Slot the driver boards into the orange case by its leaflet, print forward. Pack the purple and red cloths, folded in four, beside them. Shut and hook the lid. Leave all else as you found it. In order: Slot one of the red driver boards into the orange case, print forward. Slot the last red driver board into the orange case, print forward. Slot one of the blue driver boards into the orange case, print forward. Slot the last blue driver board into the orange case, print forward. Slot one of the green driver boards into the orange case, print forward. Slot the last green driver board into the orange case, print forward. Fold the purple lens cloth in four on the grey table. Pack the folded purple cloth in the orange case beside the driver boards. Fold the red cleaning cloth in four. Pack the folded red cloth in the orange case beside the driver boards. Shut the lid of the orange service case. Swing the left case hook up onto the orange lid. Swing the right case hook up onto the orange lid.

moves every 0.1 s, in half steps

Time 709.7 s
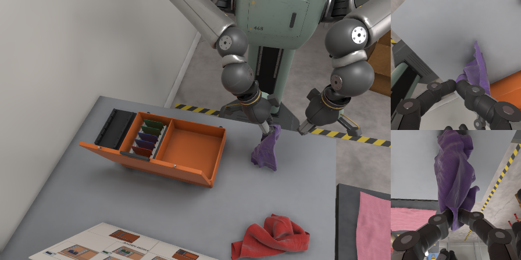C556 R542669362544590498510497599000t500492646i523578645m500507648r477578645e474594437 L566663353491599513419500442000t500509645i523402633m500493646r477401633e624586401

R497476503502520517500 L503498503500468500500t500497499i500493494m500504499r500494495
R498478501502520517500 L504498501502470500500t500492497i500501501m500511495r500501500
R498488501 Lt500496498i500506505m500506498r500506505
R500496502 Lm500505498
L497498503500500500500i500506505r500506505
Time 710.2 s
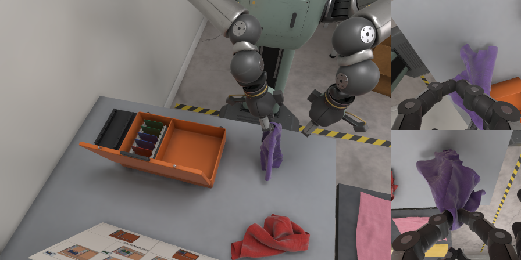C556 R541666362535593495521498598000t500492646i523578645m500507648r477578645e479589438 L567663352488599512430500429000t500508645i523404634m500494646r477403634e628587400

Li500506504m500504498r500504503
Lt500497498r500502501
Lr500501500
Li500501501r500502501
Lr500503502
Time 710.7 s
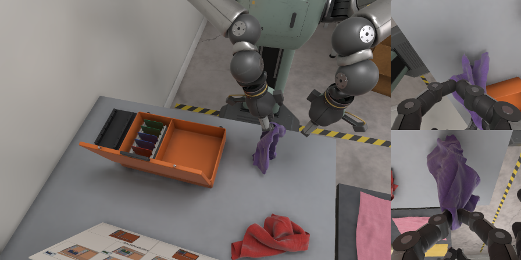C556 R541666362535593495521498598000t500492646i523578645m500507648r477578645e479589438 L567663352488599512430500429000t500508645i523409638m500494646r477407637e628587400

Lt500497499
Lr500501501
Lt500498499
hold
hold
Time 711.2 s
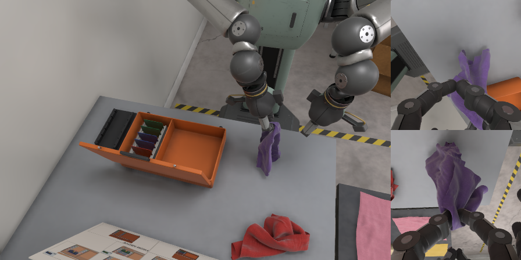C556 R541666362535593495521498598000t500492646i523578645m500507649r477578645e479589438 L567663352488599512430500429000t500509645i523409638m500494646r477409638e628587400

hold
hold
hold
hold
hold
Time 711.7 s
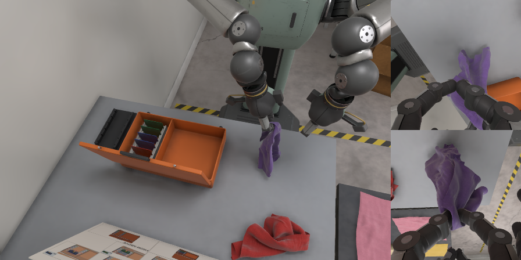C556 R541666362535593495521498598000t500492646i523578645m500507649r477578645e479589438 L567663352488599512430500429000t500509645i523409638m500494646r477409638e628587400

hold
Lm500503499
hold
hold
hold
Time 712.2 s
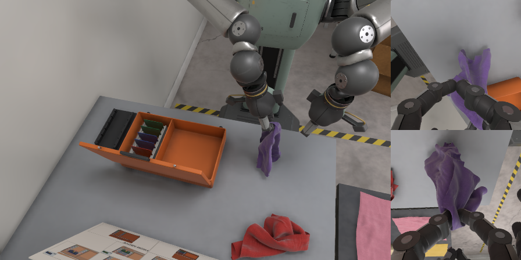C556 R541666362535593495521498598000t500492646i523578645m500507649r477578645e479589438 L567663352488599512430500429000t500509645i523409638m500494646r477409638e628587400

hold
hold
hold
hold
hold
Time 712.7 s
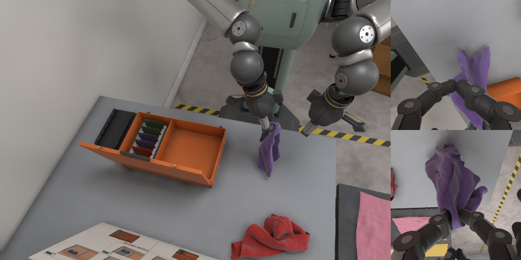C556 R541666362535593495521498598000t500492646i523578645m500507649r477578645e479589438 L567663352488599512430500429000t500509645i523409638m500494646r477409638e628587400

hold
hold
hold
hold
hold
hold
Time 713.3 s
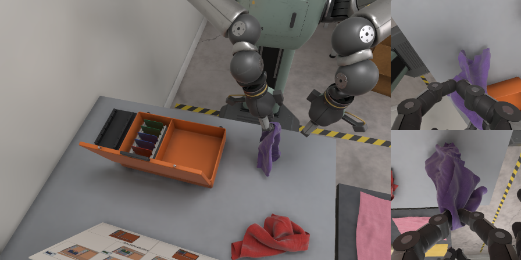C556 R541666362535593495521498598000t500492646i523578645m500507649r477578645e479589438 L567663352488599512430500429000t500509645i523409638m500494646r477409638e628587400

hold
hold
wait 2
R500498502500502500500 L501498502500498500500t500499499i500499499m500502499
R500498502500504500500 L503500503501496502500t500509500i500496497m500492500r500496497
R500496500501508502500 L507500506501492504500t500521501i500491493m500478501r500491493
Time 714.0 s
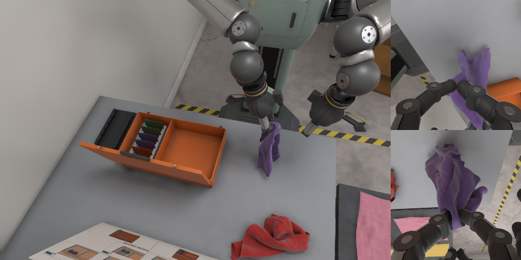C556 R541666362535593494523498597000t500492646i523578645m500507649r477578645e479589438 L567663353487598512431500427004t500512645i523407637m500491646r477407637e629588399

R500496498501512502500 L511500507503486505500t500526500i500489492m500473501r500489491
R502494499501518504500 L515500506504482507500
R500494498503522505500 L517502506504480509500t500512499
R501492494503524505500 L517504508504476509500
R499490494503526507500 L521506509506472512500t500502500
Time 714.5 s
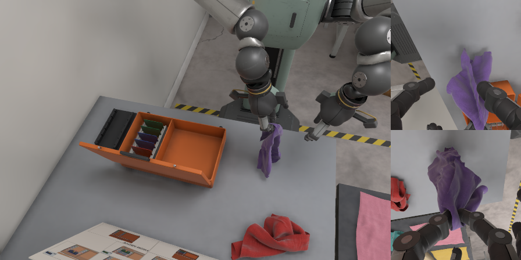C556 R541664360530595490541497591000t500493646i523578645m500507649r477578645e482588438 L571664354477597512447498416051t500535645i523398630m500467647r477398629e641592399

R501492494503528507500 L519506508507472512500t500500501m500500499
R501492494503528507500 L518506510507472512500t500499500
R500492492503528505500 L514508509507472512500
R500492492505528505500 L512510509506472512500
R500494492504528507500 L510508511506472512500
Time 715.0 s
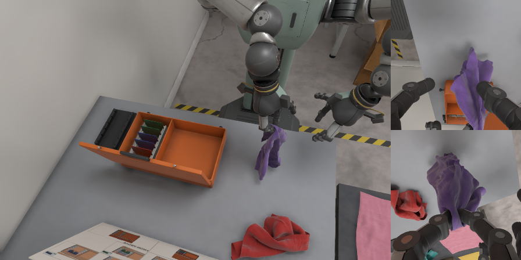C556 R542663357521597487564497577000t500493646i523578645m500508649r477578645e488588436 L575667356463593510471499404050t500534645i523398630m500467646r477398629e657601399

R500494492503528507500 L507510512505472514500
R500492492503528507500 L506512512502474517500
R500492492503528507500 L504510511499476520500
R498492491503528507500 L504512511497476520500
R498494491503528505500 L504514511497476520500
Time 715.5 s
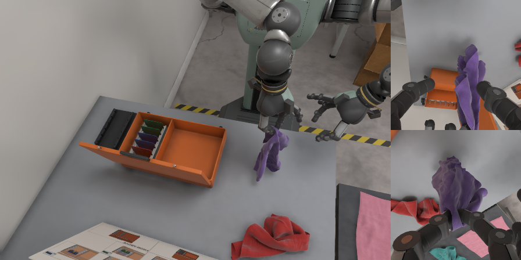C556 R542661354511598485582500558000t500493646i523578645m500508649r477578645e496587434 L576670358447585500495497400050t500534645i523398630m500467646r477398629e673613403

R498494489501530502500 L501516513497476522500
R498496489498530500500 L502516511497476522500
R498494489498528500500 L504518511497476520500
R498494491498528500500 L502518511495476519500
R500494490498528500500 L502520511495476521500
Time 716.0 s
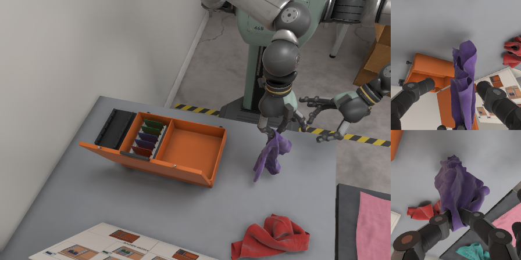C556 R542660351506598482594500533000t500493645i523578645m500508649r477578645e501589432 L577675360434573483519495402050t500534645i523398629m500467646r477398629e687626411

R499494487498530500500 L502520511497476522500
R499494487498530500500 L502522511497476520500
R498496489498528500500 L502522511497478520500
R498496489498526500500 L500520510497480520500
R498496491498524500500 L500518508498482518500
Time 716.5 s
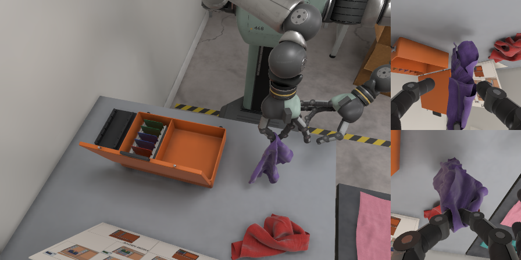C556 R542659346501598480600500508000t500493645i523578645m500508649r477578645e507591430 L577681361426559467540498408050t500534645i523398629m500467646r477398629e695637421

R497496493498518500500 L501516506497484514500
R497496495498514500500 L499514506498488510500
R499496498498510500500 L497508505499492506500
R498498500500506500500 L499502504499496504500
L499500504500498502500
